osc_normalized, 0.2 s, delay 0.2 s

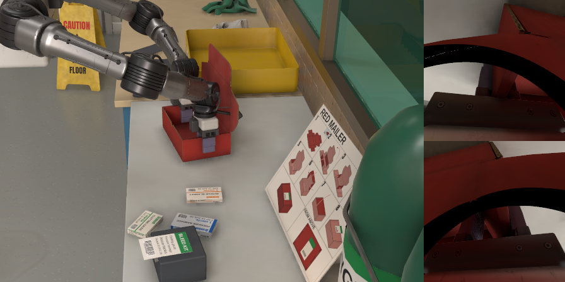R 543 -186 839, 2 -10 -99, 24 -97 10, 37. L 489 26 827, 0 0 -100, 24 -97 0, 9. Camera 414 -1868 1827, 8 86 -50, 100 -8 1

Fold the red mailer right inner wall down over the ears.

[0.006, -0.015, 0.002, 0.008, -0.001, -0.012, 0.56, 0.000, 0.001, 0.000, 0.000, 0.000, 0.000, 0.82]
